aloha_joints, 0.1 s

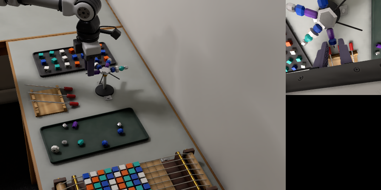R joints -57 90 90 102 90 90 -35, 747 55 101, 2 0 -100, -17 -99 0, 23. Torso joints 638. Base. Camera 279 -969 930, 43 64 -64, 86 -50 7
[-1.002, 1.579, 1.562, 1.786, 1.571, 1.566, -0.613, 0.21, 0.638, 0.000, 0.000, 0.000]

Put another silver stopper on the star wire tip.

[-1.011, 1.572, 1.528, 1.840, 1.569, 1.601, -0.650, 0.21, 0.643, 0.000, 0.000, 0.000]
